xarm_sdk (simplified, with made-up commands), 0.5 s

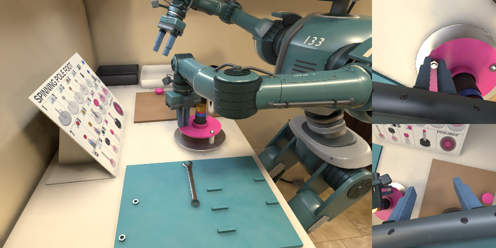R 474 -303 273, 46 21 -86, 43 -90 1, 66. L 420 -98 69, 1 0 -100, -93 -36 -1, 13. Base. Camera 517 580 477, -14 -85 -52, -99 16 0
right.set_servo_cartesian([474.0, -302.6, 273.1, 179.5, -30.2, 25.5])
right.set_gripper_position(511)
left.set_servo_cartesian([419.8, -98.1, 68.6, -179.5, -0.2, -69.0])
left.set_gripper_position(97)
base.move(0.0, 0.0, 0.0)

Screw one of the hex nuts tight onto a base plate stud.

left.set_servo_cartesian([419.7, -98.2, 68.5, -179.5, 0.4, -114.3])
left.set_gripper_position(0)
